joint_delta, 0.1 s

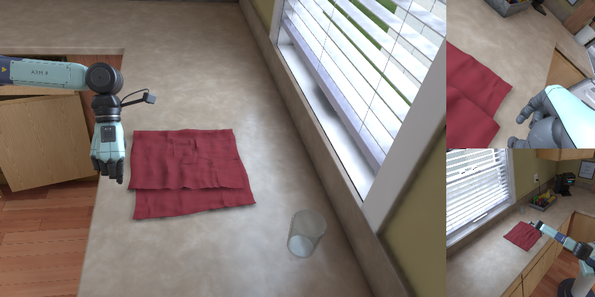R joints 53 -58 95 84 20 82 82, 201 472 968, 1 0 -100, 83 -56 1, 11, tips 15 28 125, 15 65 126, 6 43 74, -10 40 66, -21 39 59. Camera 807 187 1614, -51 56 -65, 70 72 7

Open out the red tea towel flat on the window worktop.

R495489496499509531537501t501500500i500500499m500500500r500500500l500500500
